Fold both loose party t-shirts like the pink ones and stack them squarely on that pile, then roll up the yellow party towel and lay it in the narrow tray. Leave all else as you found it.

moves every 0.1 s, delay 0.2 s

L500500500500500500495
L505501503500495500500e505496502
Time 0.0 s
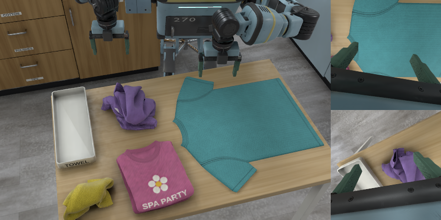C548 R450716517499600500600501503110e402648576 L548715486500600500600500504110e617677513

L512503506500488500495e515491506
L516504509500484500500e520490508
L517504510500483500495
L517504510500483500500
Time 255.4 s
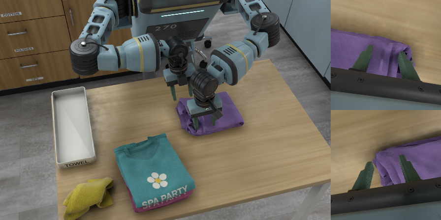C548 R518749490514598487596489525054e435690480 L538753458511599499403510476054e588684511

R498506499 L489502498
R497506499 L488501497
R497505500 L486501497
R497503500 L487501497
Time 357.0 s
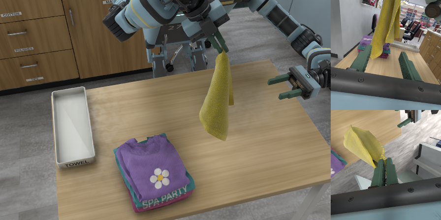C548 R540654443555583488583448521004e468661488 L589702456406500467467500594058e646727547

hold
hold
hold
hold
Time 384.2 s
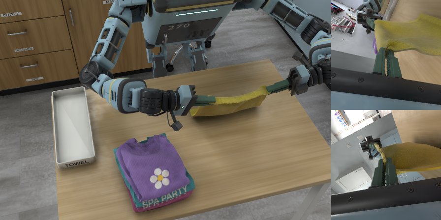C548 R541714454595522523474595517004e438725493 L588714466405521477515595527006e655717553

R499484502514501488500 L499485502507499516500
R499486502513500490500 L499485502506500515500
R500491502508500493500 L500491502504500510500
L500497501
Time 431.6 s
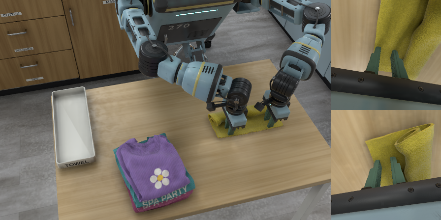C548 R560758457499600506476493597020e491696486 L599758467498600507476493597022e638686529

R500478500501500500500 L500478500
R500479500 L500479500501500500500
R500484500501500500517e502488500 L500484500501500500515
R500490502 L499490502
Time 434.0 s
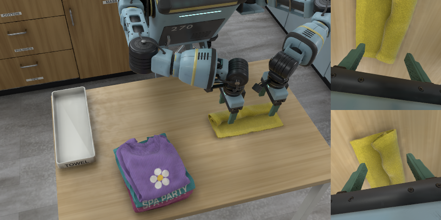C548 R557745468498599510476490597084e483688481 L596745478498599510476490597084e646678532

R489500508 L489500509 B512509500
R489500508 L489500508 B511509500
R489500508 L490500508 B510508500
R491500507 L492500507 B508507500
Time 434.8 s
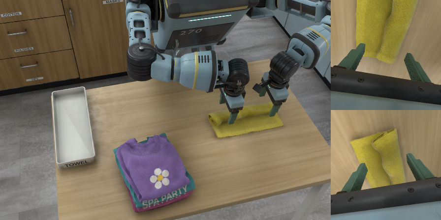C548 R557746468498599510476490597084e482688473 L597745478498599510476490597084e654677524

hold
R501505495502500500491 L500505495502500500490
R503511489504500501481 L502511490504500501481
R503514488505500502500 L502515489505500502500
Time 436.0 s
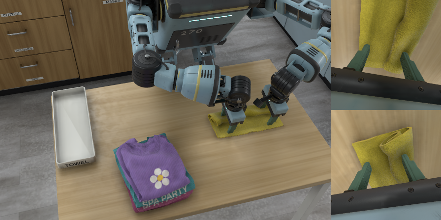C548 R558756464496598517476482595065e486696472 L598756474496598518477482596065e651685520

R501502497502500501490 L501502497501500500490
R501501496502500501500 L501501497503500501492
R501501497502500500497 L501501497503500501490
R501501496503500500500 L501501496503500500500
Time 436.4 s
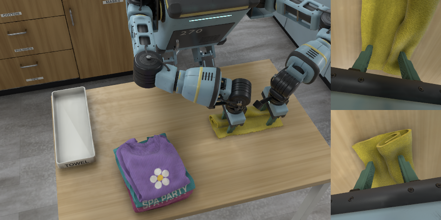C548 R558757463495598519476480595050e487696472 L598757473495598519477481595051e650685519

R501501496503500501493 L501501496503500500496
R501501496503500501500 L501501496503500501500
R501501497504500501494 L501501496503500501493
R501501496504500501500 L501501496504500501500
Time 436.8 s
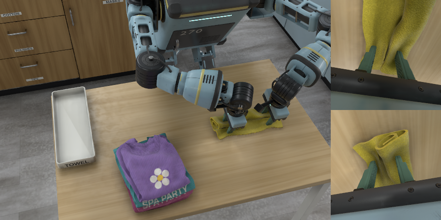C548 R559757461494597524477476594040e489697473 L598757472494597524477475594040e648687517

R501501496505500501494 L501501497505500501495
R500501496505500502500 L501501496506500501500
R501501496506500502495 L501501496506500501494
R501501495507500502500 L502501496507500502500
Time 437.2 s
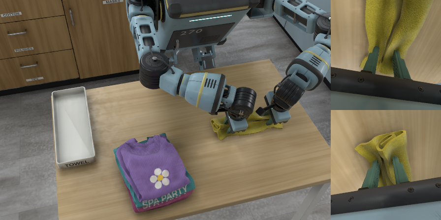C548 R559757460493595530477469592028e492698473 L598757471493595530477469592029e646688516

R501501496507500502500 L501501497507500502500
R501501498505500501500 L501501498505500501500
hold
hold
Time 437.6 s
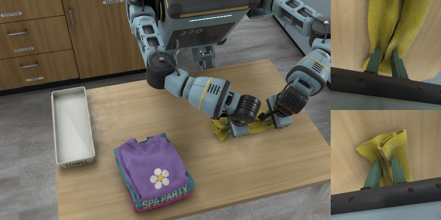C548 R559757459490592539478460589023e497700475 L599757469491592539478460589023e642690513

hold
R500502501495500499507e489495498 L500502501495500499507
R499502503491500498512 L499502502491500498512
R499502504491500498500 L499502503491500498500
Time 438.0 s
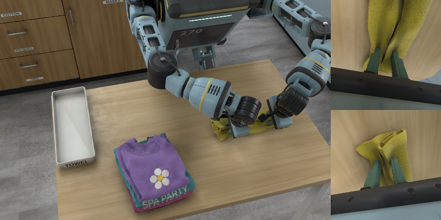C548 R559757459491592537478462590028e497699474 L599757469491592537478462590026e642690513

R499503503493500498506 L499503503493500499506
R499502504495500498500 L499502504495500499500e507493505
R499503503496500499506 L500503504495500499506
R499502504496500499500 L500502504496500499500
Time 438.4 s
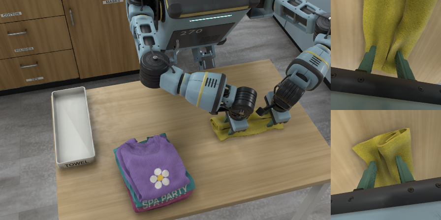C548 R559757460494596526477473593041e491697473 L598757470494596526477473594041e646687516

R499502503496500499506 L500502504497500499506
R498502504497500499500 L499502504498499499500
R499502503498500499505 L499502504498500500505
R499502503498500500500 L499502504498500500500
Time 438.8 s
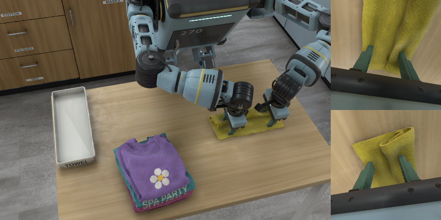C548 R559757461495598520476479595052e488696473 L598757472495598521477479595052e649685518

R499502503498500500500 L500502503498500500500
R499502503
L500502502
hold
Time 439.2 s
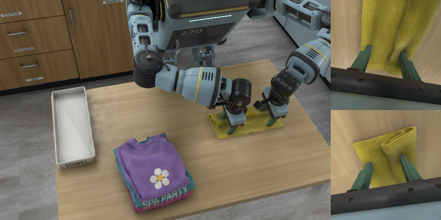C548 R558757462496598517476482596057e487696472 L598757473495598518477482596057e650685519

hold
R500494501498500500500 L500494501498500499500
R500486501496500499497 L500486501496500498497
R500483500495500499500e493485500 L500483500495500499500
R499485501495500499497 L500485501495500499497
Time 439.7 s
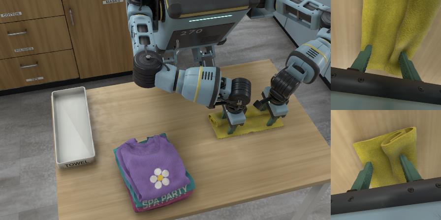C548 R558756463496599516476483596057e486695472 L598756473496599517477483596057e650684519

R498490506493500498500 L499489506493500498500
R497494511491500497495 L497494512490500498496
R495495518490500497500 L495496519490500498500
R494496522490500498496 L495496522490500498495
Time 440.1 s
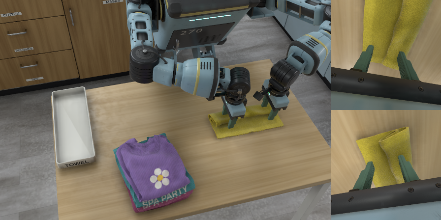C548 R558750464498600507476492597051e483690472 L598750474498600508476492597051e653679522

R495497521490500498500 L495497521490500498500
R496500517490500497500 L496500518490500497500
R497505511492500498500e496495500 L498505512492500498500
R498510506494500499500 L499510506494500499500e500500501
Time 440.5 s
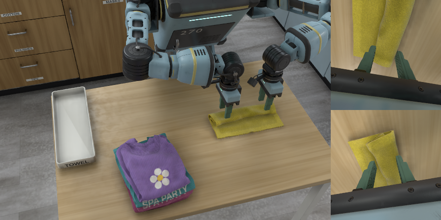C548 R556748472502600492476509597042e478687472 L595748483502600492477509597042e658676527

R500514503495500499500 L499514503495500499500
R500516502496500499497 L499515502495500499497
R500514501497500499500 L500514502497500499500
R500510501 L500511501
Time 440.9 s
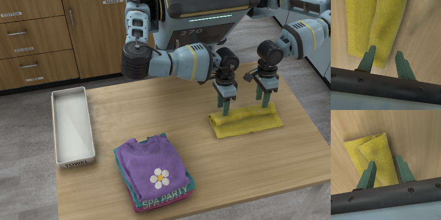C548 R555752475505598481477520595042e478687472 L594752486504598481477520595042e659676528

R500507501 L500508500
R500506500 L500506500
hold
hold
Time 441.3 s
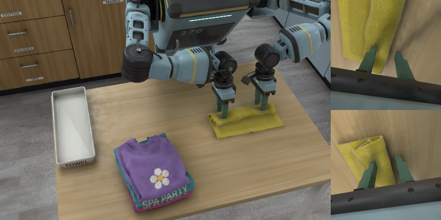C548 R555757476506597478477523595040e478689472 L594757487505597478477523595039e659679528

hold
R500501499499500500493 L500501499499500500494
R500501497498500500487 L501501497499500499488
R501501497 L501501497
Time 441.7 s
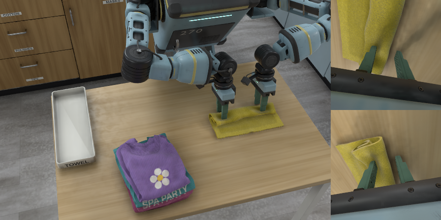C548 R555757475506597477477524594033e478690472 L594757486505597477477524594034e659679528

R501501497501500500494 L501501497500500500495
R501500496503500501500 L501501496503500501500
R501500497506500501494 L501500497506500501492
R500500496508500502500 L501500497508500502500
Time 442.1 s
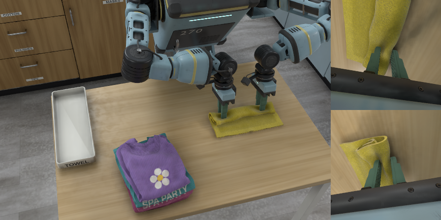C548 R556757474506597477477524594021e478690472 L595757485506597477477524594023e658679527

R500500496509500502494 L501500497509500502495
R501500497508500502500 L501500497508499502500
R500501498507500502494 L501501498507499502494
R500501498505499502494 L501501499506500502494e497499498
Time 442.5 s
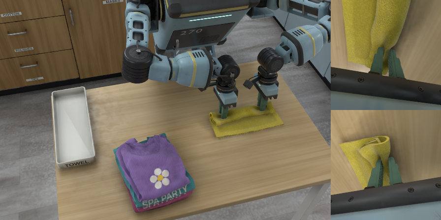C548 R556756473503599488477512596013e478690472 L595756484503599488477513596012e658679527

R500501499503500501495 L501501500
R500501499502500500495 L500501500502500500500
R500502500501500500495
R500502500
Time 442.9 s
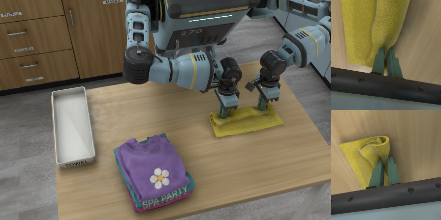C548 R556756473502600494476506597009e479691472 L595756484501600494476506597008e657679526

hold
hold
R501498498503500501500 L501498498503500500500
R501493495505500502500e504495500 L502493495505500501500
R501489493505500502500e504493500 L502489493505500502500
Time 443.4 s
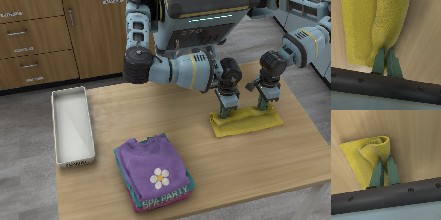C548 R556756473502600495476505597009e479691472 L595756484501600495476505597008e657679526

R502486493505500501500e503495500 L502485493505500502500
R502483494505500501500e502493501 L502483495505500501500
R500481496505500501500 L501482496505501501500
R500481497 L501480497
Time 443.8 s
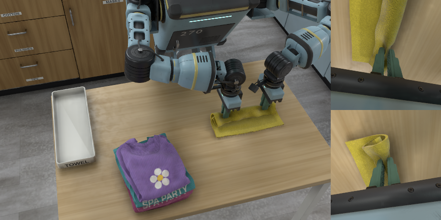C548 R557750470499600504476496597009e481688472 L596750481499600504476496597008e656677525

R500480498 L501480498502500500500
R500475498 L501476498
R499474498 L501474499
R500473498 L501473499
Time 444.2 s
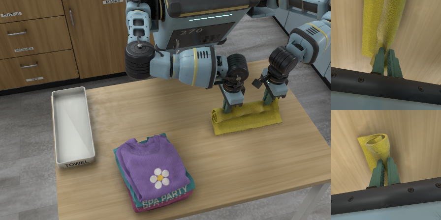C548 R557740469499600506476494597009e481684472 L596740479498600507476493597008e655673525

R500473499 L501472499
R499471500499500501500e501482503 L501471500499500499500e499494502
R499471502498500500500e500480503 L500471502498500499500e499483507
R499469504497500500500 L500470504497500499500
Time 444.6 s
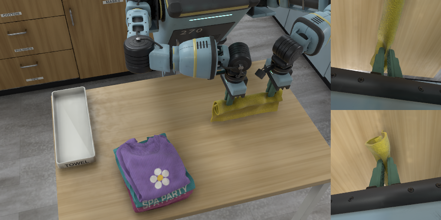C548 R557730468499600506476494597009e481680473 L597730479498600507476493597008e655669527

R498469504497500499500 L499468504497500499500
R498473505498500499500 L499473505497500499500
R499477504498500500500 L499477504497500499500
R499486502 L500487503
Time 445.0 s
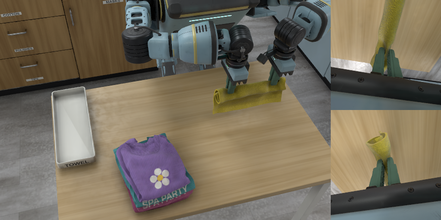C548 R556717470500600502476498597009e480672474 L596716481499600502476498597008e655663530

R500495501499500500500
L500500500
hold
hold
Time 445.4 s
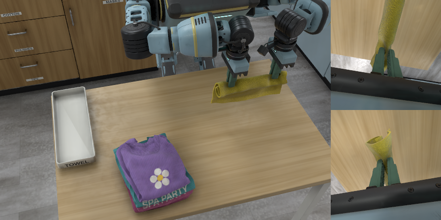C548 R556712471500600500476500597009e480669475 L596712482500600500476500597008e655660531

hold
hold
hold
hold
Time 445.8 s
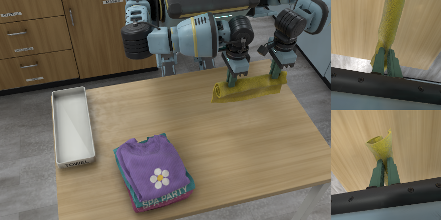C548 R556712471500600500476500597009e480669475 L596712482500600500476500597008e655660531

hold
hold
hold
hold
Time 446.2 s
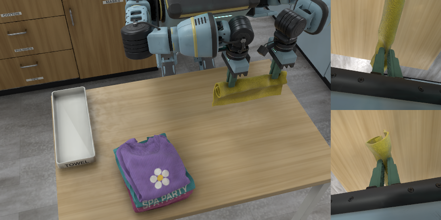C548 R556712471500600500476500597009e480669475 L596712482500600500476500597008e655660531

hold
hold
hold
hold
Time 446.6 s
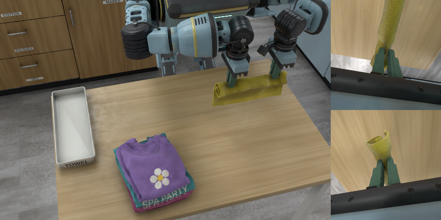C548 R556712471500600500476500597009e480669475 L596712482500600500476500597008e655660531

hold
hold
hold
hold
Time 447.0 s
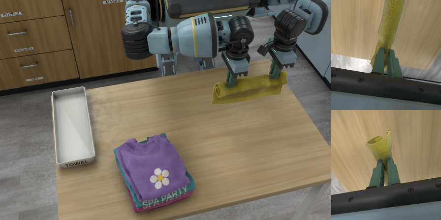C548 R556712471500600500476500597009e480669475 L596712482500600500476500597008e655660531

hold
hold
hold
hold
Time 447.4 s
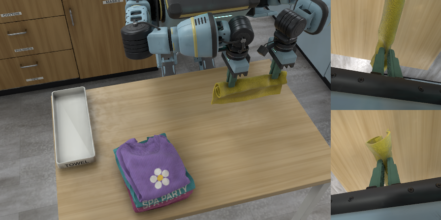C548 R556712471500600500476500597009e480669475 L596712482500600500476500597008e655660531

hold
hold
hold
hold
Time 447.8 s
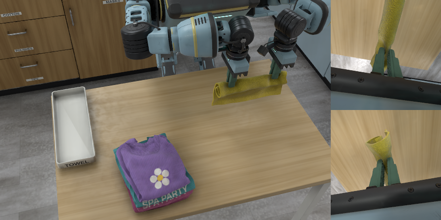C548 R556712471500600500476500597009e480669475 L596712482500600500476500597008e655660531

R499501500501500501500 L500500500501500500500
R498503502507500502500 L499503502507500502500
R498506503514500503500 L498507504514500503500
R497510504517500504500e508512497 L498510504516500504500
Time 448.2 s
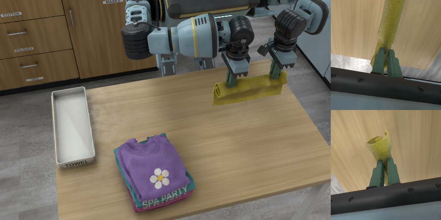C548 R556712471499600504476496597009e481670475 L596712482499600504476496597008e654660530

R496512505517500505500e507511498 L497512505517500504500
R495513506516500505500 L496513506517500504500
R495515506517500504500 L495515506517500504500
R495516505517500504500e506514497 L495515505517500504500
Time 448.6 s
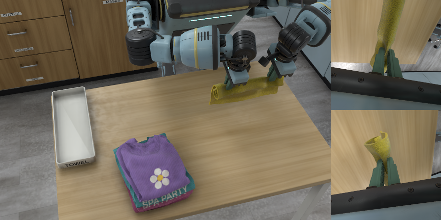C548 R554717473493596529477470593009e484676474 L594717484493595529477470593008e651666525

R494517505517500505500e507509499 L495517506517500504500
R494517507516500504500 L495518507516500503500e491516489
R494520508516500504500 L494520508516500503500e490516489
R493521509516500504500 L494520509515500504500
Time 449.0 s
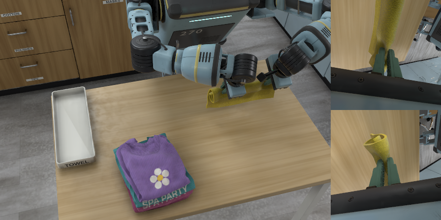C548 R552724476487585552480447582009e486682473 L592724487487585552480447582007e647674519

R494521509515500504500 L494521510515500504500
R496518509513500504500 L496518510513500503500
R496516510511500503500 L497516509511501502500
R497514510510500503500 L498514510510500502500
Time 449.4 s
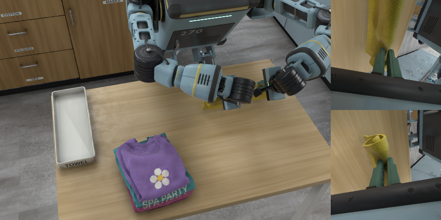C548 R550732479483572567483431570009e488690472 L590732490483572567483430570007e644680516

R497513511510500503500 L498514511510500502500
R497513513510500502500 L498514513510500502500
R497514514509500502500 L497514514510500502500
R496514515509500502500 L496513515509500502500
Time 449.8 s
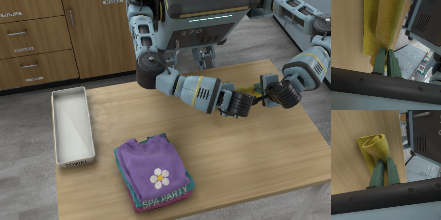C548 R548739485481559579486419557009e489700473 L588739496481559579486419557007e642690514

R496512516509500502500e497514502 L496512515508500502500
R496510514508500502500e499509501 L497511515507500502500
R497509512506500502500e497509502 L497510513506500502500
R497508511505500502500 L498508511506500501500
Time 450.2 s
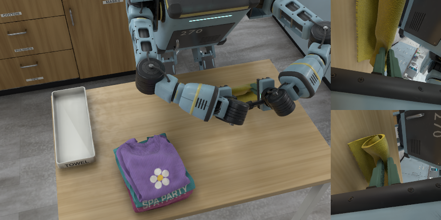C548 R547744491479549585488413547009e488705473 L587744501479549585488413547006e643695514

R497507510505500502500 L498506510506500501500
R498505509506500501500 L498504509505500502500
R498503507505500501500 L499503507505500502500
R499501503503500501500 L499502504
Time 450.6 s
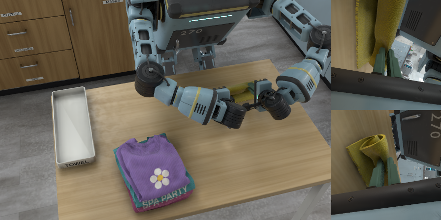C548 R546748496478540589490408539009e487710474 L585748507478540589490408539006e643700515

hold
L500500500
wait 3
L501500500
hold
hold
